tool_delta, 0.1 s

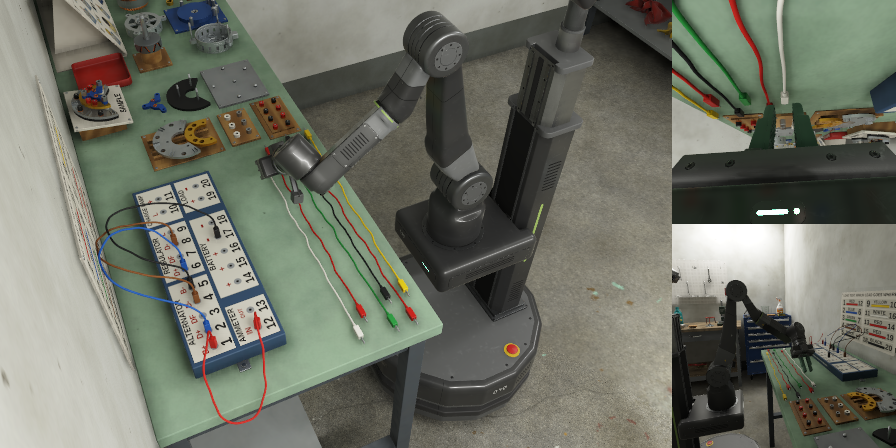R -168 1093 1190, -32 71 63, -89 0 -46, 19. Base. Camera 1146, -1 74 67, 100 1 0

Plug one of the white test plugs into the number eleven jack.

R497500505501500501500 B500500500
